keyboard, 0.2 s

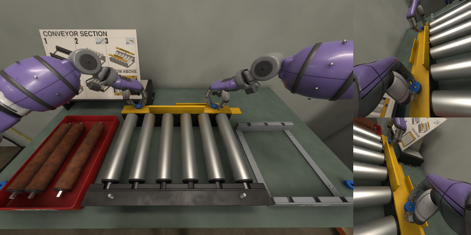R 164 337 390, -2 100 1, -76 -3 65, 27, tips 15 24 124, 23 66 125, 6 65 124, -10 41 65. L -168 337 392, 0 100 1, -88 1 -48, 15, tips 12 -32 123, 22 -65 125, 6 -58 123, -11 -43 56. Base. Head 0 47. Camera 449, 0 73 68, 100 0 0

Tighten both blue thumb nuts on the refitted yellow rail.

R> d1 f1 s3 k1 q8 l1 x21 thumb 1 12 -5 index 0 -5 -2 middle 0 -5 -3 ring 0 0 -1 L> x15
